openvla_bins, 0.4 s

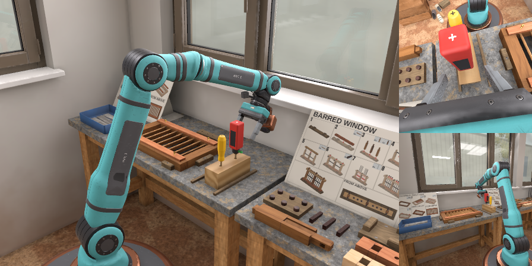R 174 4 1525, -45 89 -10, -71 -28 65, 80. Camera 797, -1 -91 -41

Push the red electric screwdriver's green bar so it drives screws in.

113 156 125 128 129 129 186
